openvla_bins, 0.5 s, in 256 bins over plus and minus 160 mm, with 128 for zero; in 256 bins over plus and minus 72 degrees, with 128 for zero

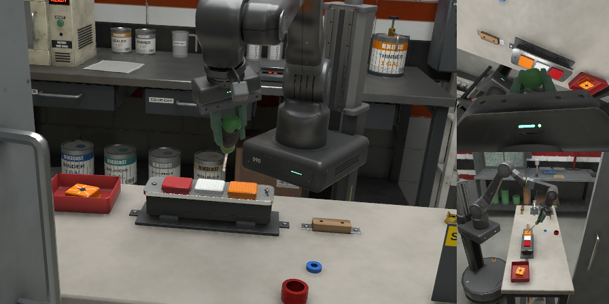R 2 -32 969, 5 78 62, -93 26 -24, 33. Base. Camera 546, 5 -93 -36

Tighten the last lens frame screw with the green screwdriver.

183 107 149 122 54 61 53 128 128 128
